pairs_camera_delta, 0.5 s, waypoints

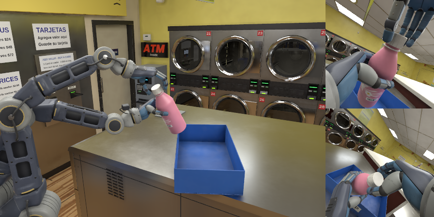R -23 -74 944, 42 75 51, 90 -41 -13, 51, tips 13 8 105, 17 71 106, 3 71 105, -10 71 102. L 21 -7 985, 95 9 -31, -29 67 -68, 62, tips 13 -2 104, 18 -76 105, 3 -77 105, -10 -77 102. Camera 515, -2 -95 -30

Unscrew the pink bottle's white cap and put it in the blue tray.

R: position x=+1 y=-1 z=+0 rotation rx=+20.5 ry=+36.5 rz=+24.6 grip=-1 thumb thumb_x=+0 thumb_y=+0 thumb_z=+0 index index_x=+0 index_y=+1 index_z=+0 middle middle_x=+0 middle_y=+0 middle_z=+0 ring ring_x=+0 ring_y=+0 ring_z=+0 | L: position x=+0 y=+0 z=+0 grip=-15 thumb thumb_x=+1 thumb_y=-43 thumb_z=-9 index index_x=-1 index_y=+25 index_z=-3 middle middle_x=+0 middle_y=+14 middle_z=-1 ring ring_x=+1 ring_y=+7 ring_z=+0
